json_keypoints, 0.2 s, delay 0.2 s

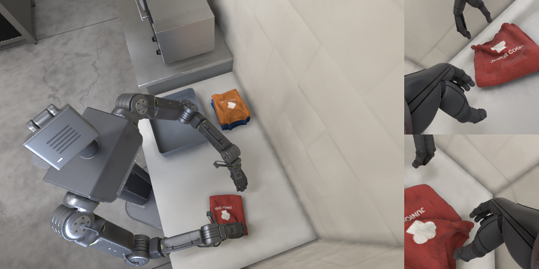R 568 -56 94, 3 1 -100, 89 46 4, 63, tips 13 2 105, 18 77 106, 3 77 105, -11 77 103, -23 78 90. L 529 143 72, 5 -5 -100, -67 74 -7, 46, tips 13 -10 104, 17 -69 105, 3 -68 105, -10 -69 102, -24 -70 92. Base. Camera 492 -98 1208, -17 36 -92, 95 32 -5
{"right": {"points": [563.7, -57.4, 213.7, 531.2, -75.2, 92.3, 604.4, -36.9, 95.2], "thumb": [12.8, 1.8, 104.9], "index": [17.8, 77.2, 105.6], "middle": [3.3, 76.9, 105.4], "ring": [-10.8, 77.0, 102.6], "little": [-23.0, 78.4, 90.5]}, "left": {"points": [522.9, 148.9, 192.1, 506.4, 166.9, 70.1, 550.7, 118.6, 74.7], "thumb": [12.6, -10.1, 104.4], "index": [17.2, -68.6, 105.4], "middle": [3.3, -68.3, 105.4], "ring": [-10.4, -69.1, 102.0], "little": [-23.5, -70.4, 92.1]}, "base": [0.0, 0.0, 0.000]}

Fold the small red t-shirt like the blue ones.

{"right": {"points": [538.8, -31.7, 218.4, 515.0, -52.1, 97.6, 568.3, -8.8, 99.3], "thumb": [12.9, 8.6, 104.9], "index": [17.8, 69.9, 105.6], "middle": [3.3, 68.4, 105.4], "ring": [-10.7, 69.8, 102.6], "little": [-22.9, 70.5, 91.5]}, "left": {"points": [529.9, 136.4, 190.5, 512.5, 156.7, 69.0, 555.1, 106.9, 72.3], "thumb": [12.7, -9.7, 104.4], "index": [17.2, -69.4, 105.4], "middle": [3.2, -68.4, 105.4], "ring": [-10.4, -68.6, 101.9], "little": [-23.5, -70.2, 92.1]}, "base": [0.2, -0.1, 0.000]}
